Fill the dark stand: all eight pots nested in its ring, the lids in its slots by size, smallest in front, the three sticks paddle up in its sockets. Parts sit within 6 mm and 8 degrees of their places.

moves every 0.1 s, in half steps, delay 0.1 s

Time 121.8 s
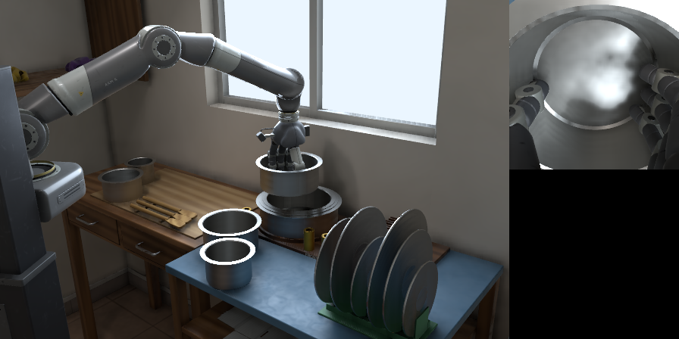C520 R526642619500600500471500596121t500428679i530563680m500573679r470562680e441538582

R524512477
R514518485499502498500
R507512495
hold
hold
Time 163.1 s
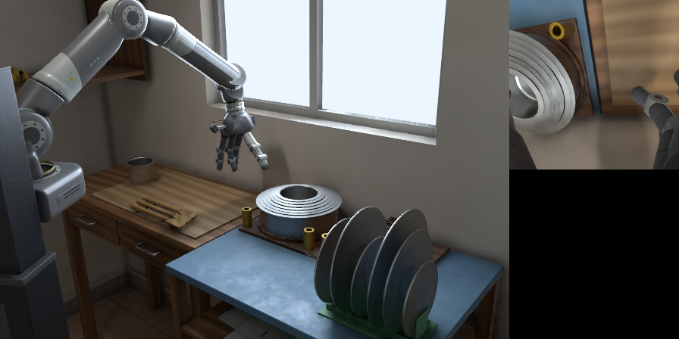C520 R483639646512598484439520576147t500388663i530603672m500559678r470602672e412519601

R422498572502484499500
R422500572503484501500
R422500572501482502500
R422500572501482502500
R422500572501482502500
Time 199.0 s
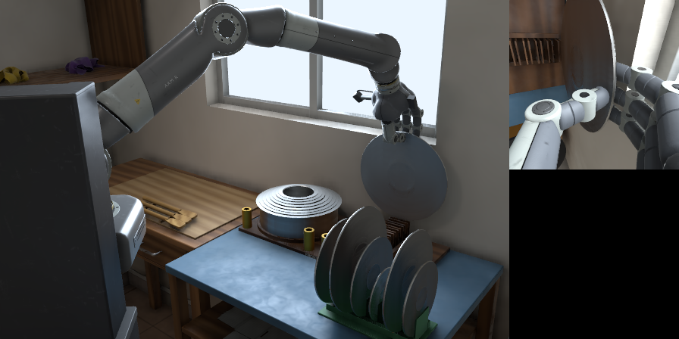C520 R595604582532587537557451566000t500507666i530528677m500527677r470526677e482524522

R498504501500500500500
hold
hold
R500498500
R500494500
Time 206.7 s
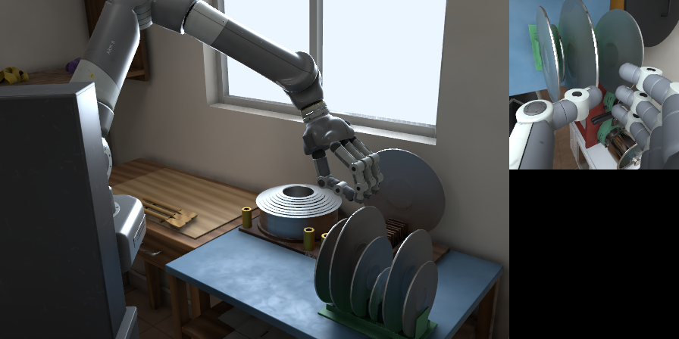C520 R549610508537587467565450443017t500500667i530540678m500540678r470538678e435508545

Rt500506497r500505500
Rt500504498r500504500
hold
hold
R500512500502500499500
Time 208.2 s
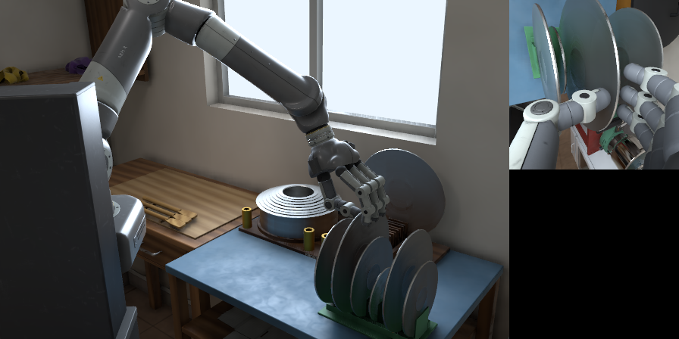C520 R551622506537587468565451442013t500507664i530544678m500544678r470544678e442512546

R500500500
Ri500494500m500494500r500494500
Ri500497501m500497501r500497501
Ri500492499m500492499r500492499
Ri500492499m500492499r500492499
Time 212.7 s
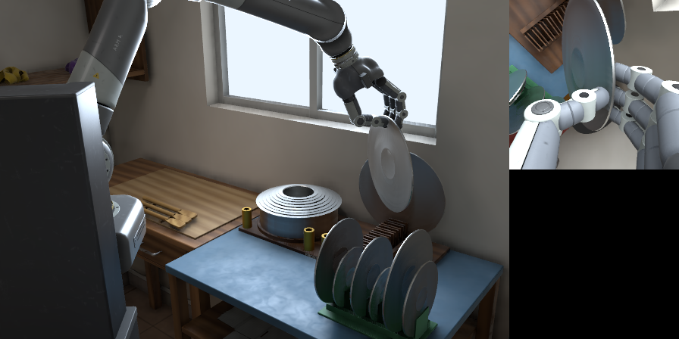C520 R575583551548586515583449525000t500506666i530526677m500526677r470526677e450498521

R531510553501464497500
R531512553501464497500
R528512549502464499500
R527514546502466499500
R525518540502470499500
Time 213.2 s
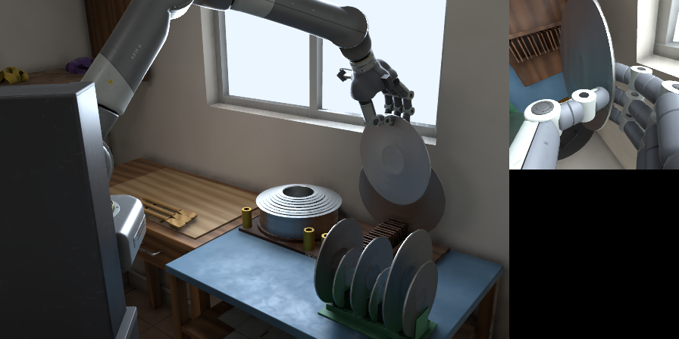C520 R583587566541586530569449551000t500506666i530527677m500526677r470526677e463505520

R521522535502474499500
R516528528502480499500
R512530523502486499500
R509532518502490499500
R507532513
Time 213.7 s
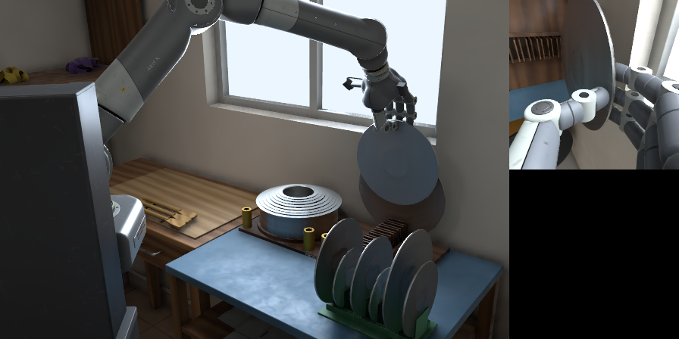C520 R588594574534586538558449564000t500506666i530526677m500526677r470526677e473512520

R504530505501498497500
R501528502
R500524500
R500524500
R500520500
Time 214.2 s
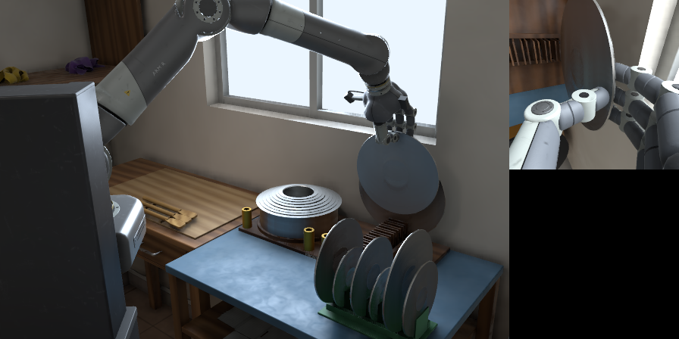C520 R589602576534585539556448564000t500506666i530526677m500526677r470526677e475515521

R497516499
R497512499e501504508
R500508500
hold
R499500498
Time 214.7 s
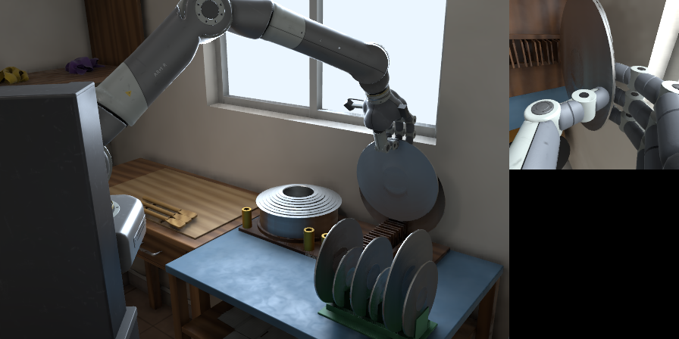C520 R589606576534585539556448564000t500506666i530526677m500526677r470526677e475516522

R499500498
hold
hold
hold
R497502499
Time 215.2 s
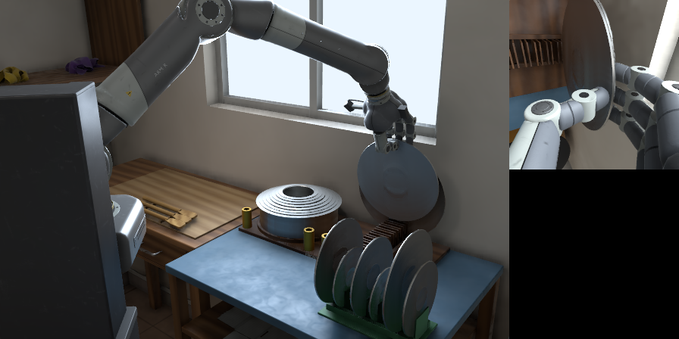C520 R589606576534585539556448564000t500506666i530526677m500526677r470526677e475516522

R497506499
R499506498
R499508496
R499510498
R500510500
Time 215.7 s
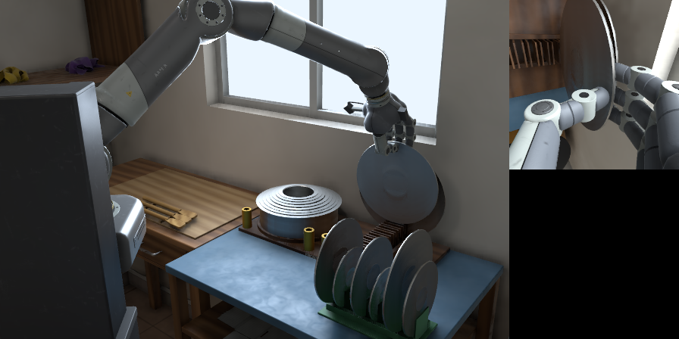C520 R589608575534585539556448564000t500506666i530526677m500526677r470526677e476516522

R500506500
hold
hold
hold
R500498500
R500494500
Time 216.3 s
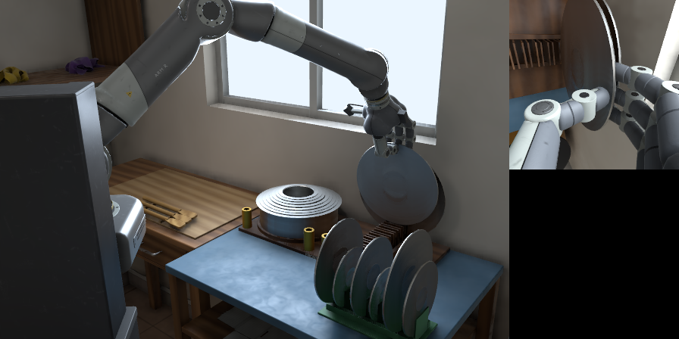C520 R589609575535585540556447564000t500506666i530527676m500526677r470526677e476516521

R501494502
hold
R500502500
R500508500
R500508500
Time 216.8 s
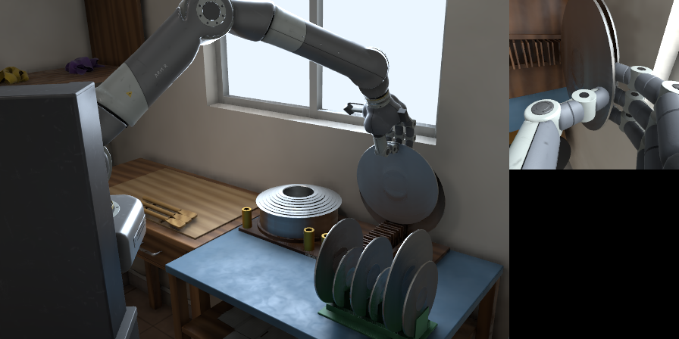C520 R589609575534585539556448564000t500506666i530527676m500526677r470526677e476516522

hold
hold
hold
R500498500
R500494500
R501494502
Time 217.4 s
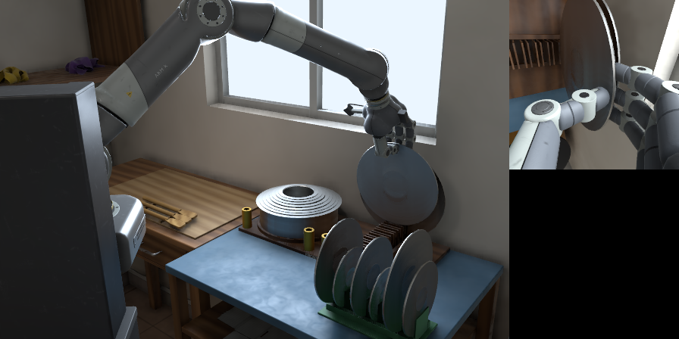C520 R589609575534585539556448564000t500506666i530527676m500526677r470526677e476516522

hold
R500502500
R500510500
hold
hold
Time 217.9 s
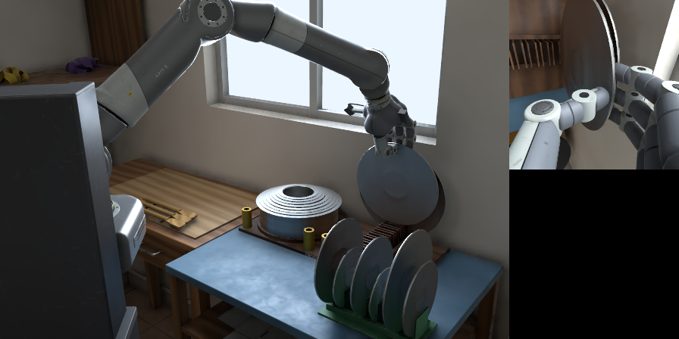C520 R589610576534585539556448564000t500506666i530527676m500526677r470526677e476517522

hold
hold
R500512500
R500524500
R504528505499500503500
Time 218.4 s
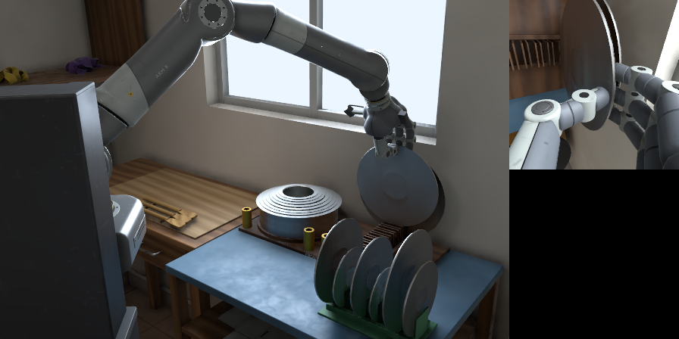C520 R589611576534585539556448564000t500506666i530527676m500526677r470526677e477518522

R508526510497500503500
R509524514495500504500
R511520513493500505500
R510514509495500504500
R504512505
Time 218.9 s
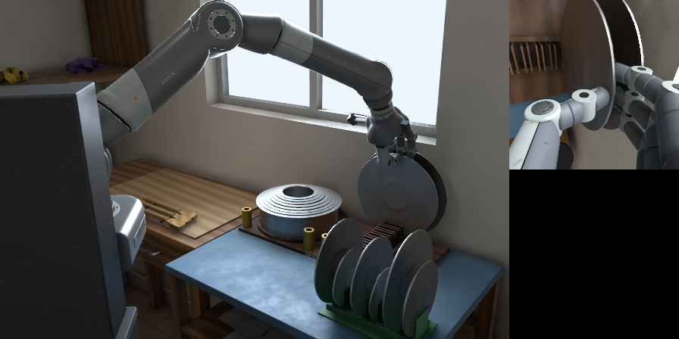C520 R591618578531588536558453567000t500506666i530527676m500526677r470526677e481526526

R497508497504500499500
R492504490505500496500
R492502488506500494500
R490502491506500494500
R494500494
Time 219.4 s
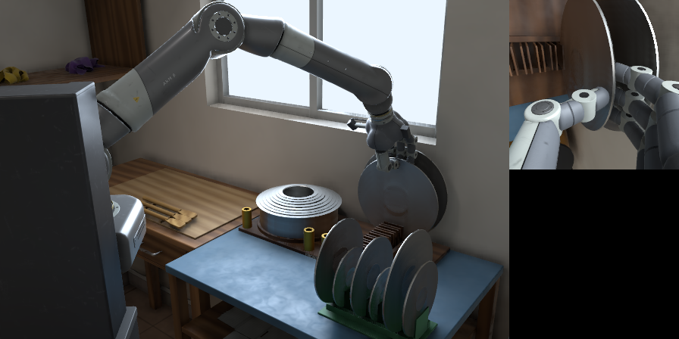C520 R590620577533586539557449565000t500506666i530527676m500526677r470526677e480522523

hold
hold
Rt500489506i500499500m500499500r500499500
Rt500488507i500499500m500499500r500499500
Rt500488507i500500499m500499500r500499500
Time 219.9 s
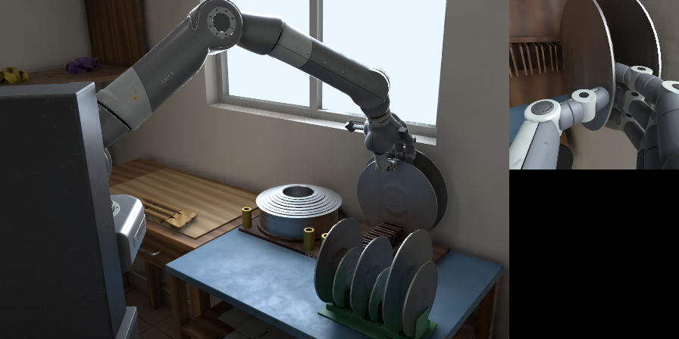C520 R590620577534585539556448565001t500502669i530526677m500526677r470526677e480522523

Rt500488506i500501500m500501500r500501500
R500502500t500491503i500501500m500501500r500501500
Rt500492501
Rt500493500
Rt500493501
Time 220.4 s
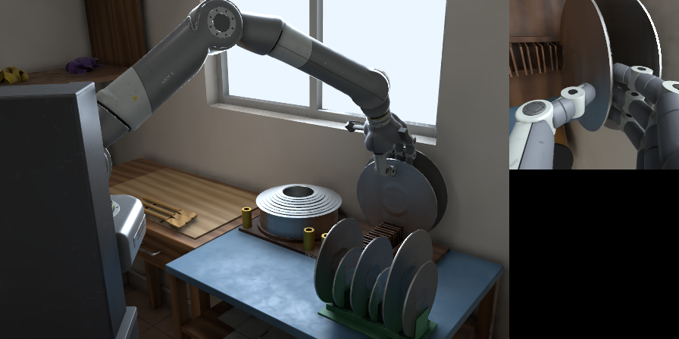C520 R590621577534585539556448565015t500487675i530527676m500526677r470526677e480522523

Rt500493501
hold
hold
hold
R497488499
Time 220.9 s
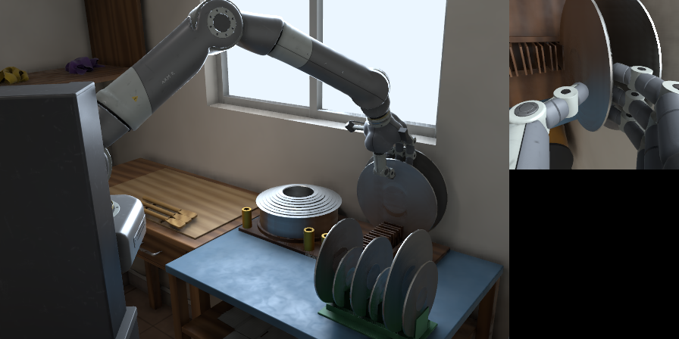C520 R590621577534585539556448565023t500480676i530527676m500526677r470526677e480522523

R498474501
R500456500
R500446500
R500440500
R501438502
